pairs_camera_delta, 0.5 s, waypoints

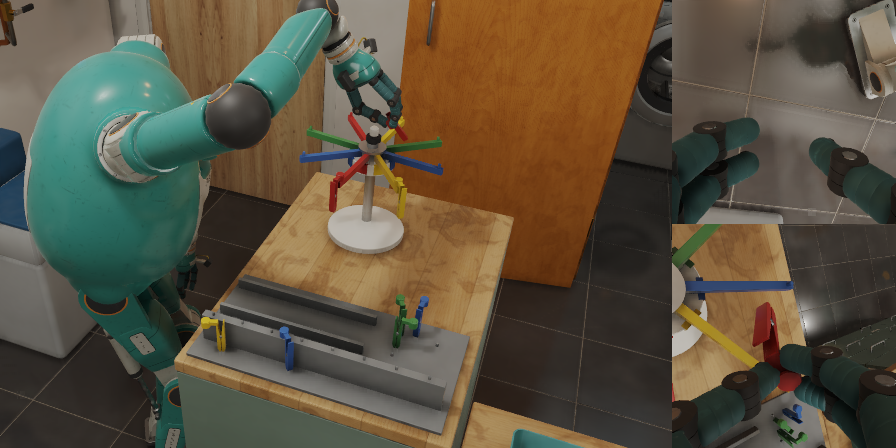R 96 -196 1308, 55 69 47, 74 -13 -66, 3, tips 0 -11 144, 12 5 145, -12 13 147. L -467 204 2186, -11 85 51, -17 49 -85, 30, tips 0 24 146, 12 -23 147, -12 -23 147. Base. Camera 1829, 5 -81 -58

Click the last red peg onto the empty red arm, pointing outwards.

R: position x=-50 y=-124 z=+128 rotation rx=+1.3 ry=-18.2 rz=+7.0 grip=-3 thumb thumb_x=+0 thumb_y=+21 thumb_z=-11 index index_x=+0 index_y=-13 index_z=-7 middle middle_x=+0 middle_y=-21 middle_z=-10 | L: position x=+0 y=+0 z=+0 grip=+1 thumb thumb_x=+0 thumb_y=+0 thumb_z=+0 index index_x=+0 index_y=+0 index_z=+0 middle middle_x=+0 middle_y=+0 middle_z=+0
